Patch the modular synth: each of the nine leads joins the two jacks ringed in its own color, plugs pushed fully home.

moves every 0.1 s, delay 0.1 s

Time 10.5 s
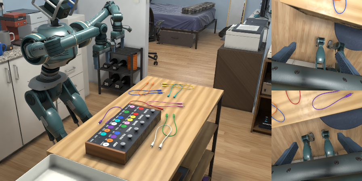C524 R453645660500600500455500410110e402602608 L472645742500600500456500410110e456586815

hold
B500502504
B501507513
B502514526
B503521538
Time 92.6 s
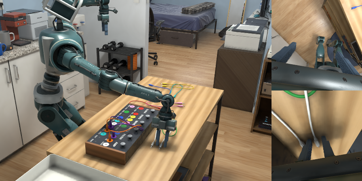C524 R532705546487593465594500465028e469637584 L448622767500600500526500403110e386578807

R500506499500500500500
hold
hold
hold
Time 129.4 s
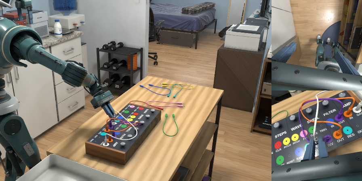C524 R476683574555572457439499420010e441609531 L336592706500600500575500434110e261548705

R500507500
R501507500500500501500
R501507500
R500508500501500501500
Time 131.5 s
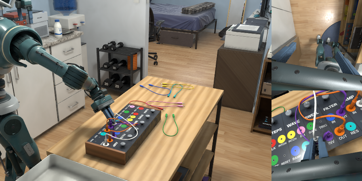C524 R476689574554572457439499421010e441613533 L336592706500600500575500434110e261548705

R502503498502499501500
R501505498502499501500
R501508499502500501500
R501510499
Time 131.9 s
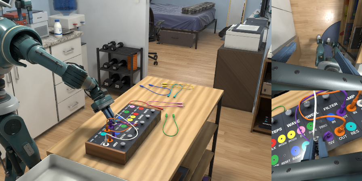C524 R476689574554573459440499420010e441612532 L335592706500600500575500434110e261548705

R501513499502500502500
R501515499502500503500
R501518499
R501520499502499504500
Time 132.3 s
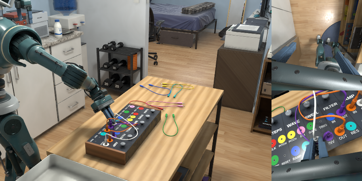C524 R476689574554573458439500421010e441612532 L335592706500600500575500434110e261548705

R502502500500500501500
R502502500501500501500
hold
hold
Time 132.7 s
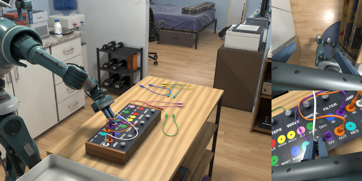C524 R476689574553573457439498421010e441612533 L336592706500600500575500433110e261548705

hold
hold
R502501499500499499500
R501500499499499499512
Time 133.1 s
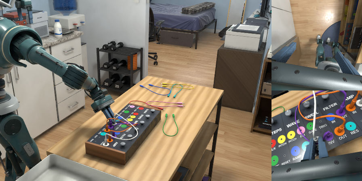C524 R476689574554573458439499421010e441612532 L335592706500600500575500433110e261548705

hold
hold
hold
R499499499
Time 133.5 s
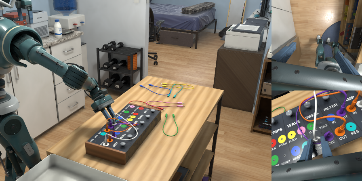C524 R476689574555572457440499420022e441612533 L336592706500600500575500434110e261548705

R494491504
R488481509
R484473513
R482472514
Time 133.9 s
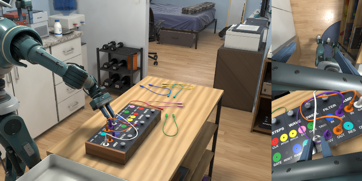C524 R473685576555572458440499420022e441612532 L336592706500600500575500434110e261548705

R484476512
R488482509
R493490504
hold
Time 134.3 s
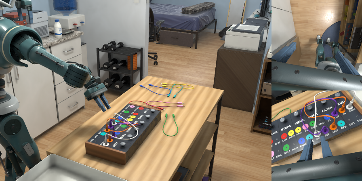C524 R467674581555572457439499420022e442611534 L336592706500600500575500434110e261548705

hold
hold
R502485501500500500505
R503468502
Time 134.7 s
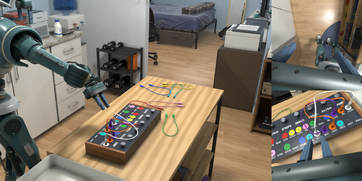C524 R466673581554572457439499420024e442611534 L336592706500600500575500434110e261548705

R504455502
R504451502
R504462502
R503476501
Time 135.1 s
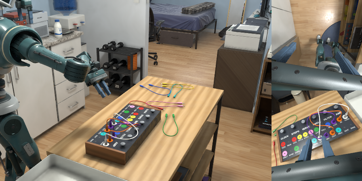C524 R468654583555572458439499420027e442605532 L336592706500600500575500434110e261548705

R502484500
R501485501e503487500
R502484501e503484500
R502483501e503483500
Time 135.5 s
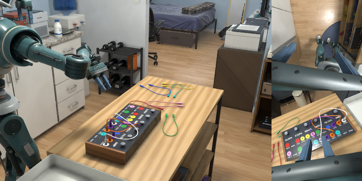C524 R468647583554572458439499420027e443601532 L336592706500600500575500434110e261548705

R501484500e502484501 Le501499500
R502485501500499500500e502486500
R502485501e501486500 Le500499499
R501486500e501487501 Le500500499
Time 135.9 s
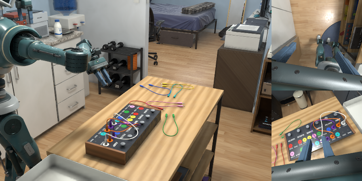C524 R469640583555572458440499420027e444595532 L336592706500600500575500434110e261547705

R501490500e500492501
hold
hold
hold
hold
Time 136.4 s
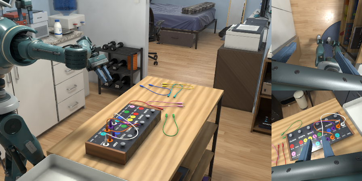C524 R469637583554573458440499420027e444591532 L336592706500600500575500433110e261547705

B503501500
B508502500
B515504500
B522506500
B528507500
